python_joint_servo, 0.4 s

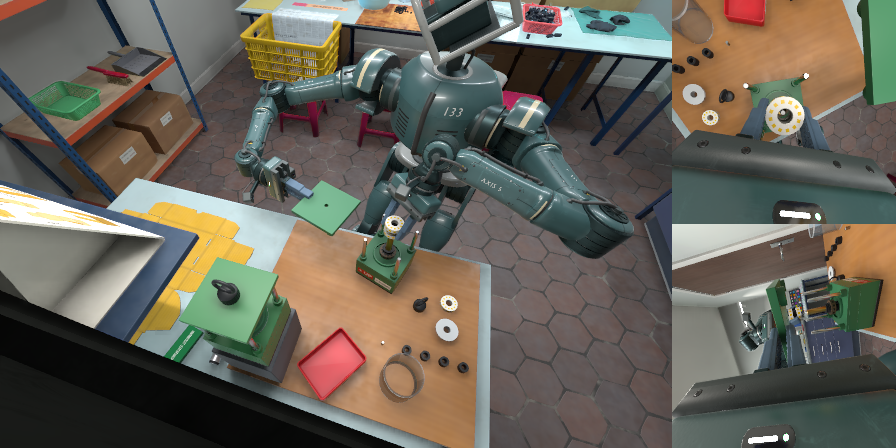R joints 69 57 -74 92 -11 58 -1, 477 -121 248, -4 100 -1, 0 -1 -100, 9. L joints 100 40 -80 125 83 -89 -114, 414 91 225, 38 -13 -91, -33 -94 0, 43. Torso joints 345. Base. Camera 823 243 816, -46 -37 -81, -61 79 -1
right.servo_j([1.213, 0.996, -1.297, 1.608, -0.186, 1.020, -0.025])
right.gripper.move(0.009)
left.servo_j([1.740, 0.697, -1.404, 2.175, 1.453, -1.553, -1.997])
left.gripper.move(0.043)
torso.move(0.345)
base.move(0.000, 0.000, 0.000)

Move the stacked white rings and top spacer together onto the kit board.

right.servo_j([1.211, 0.996, -1.296, 1.609, -0.184, 1.020, -0.027])
right.gripper.move(0.000)
left.servo_j([1.768, 0.747, -1.372, 2.107, 1.496, -1.591, -2.058])
left.gripper.move(0.033)
